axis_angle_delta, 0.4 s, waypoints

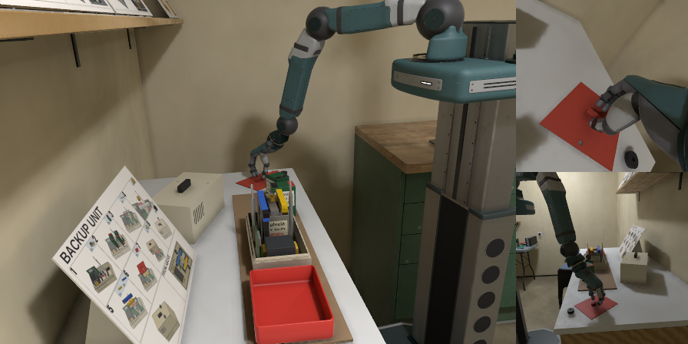R 461 -441 29, 10 5 -99, 53 -85 1, 26, tips 15 27 124, 21 68 126, 5 68 125. Camera 785 1007 587, -20 -92 -35, -97 23 -5

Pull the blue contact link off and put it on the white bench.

position: 1.1 5.0 6.8; rotation: 0.04 -0.04 1.00 3.8; gripper: 2.6; thumb: 0.0 0.0 0.0; index: 0.0 0.0 0.0; middle: 0.0 0.0 0.0
